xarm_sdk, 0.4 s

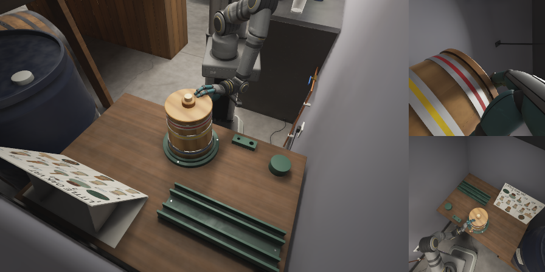R 485 -61 977, 57 -72 -39, 37 -19 91, 81, tips 12 -14 101, 17 94 101, 4 95 102. Base. Camera 1113 24 1557, -62 -7 -78, -13 99 2
arm.set_servo_cartesian([485.4, -61.0, 976.7, 113.0, 9.3, 42.4])
arm.set_gripper_position(850)
arm.move_thumb(11.7, -14.4, 100.5)
arm.move_index(17.2, 93.7, 100.8)
arm.move_middle(3.7, 94.7, 101.6)
base.move(0.0, 0.0, 0.0)

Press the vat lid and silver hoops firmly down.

arm.set_servo_cartesian([484.9, -59.1, 977.2, 112.2, 9.5, 42.3])
arm.set_gripper_position(843)
arm.move_thumb(13.0, -10.6, 101.7)
arm.move_index(17.2, 91.2, 101.7)
arm.move_middle(3.7, 94.7, 101.2)
base.move(0.0, -0.1, 0.0)
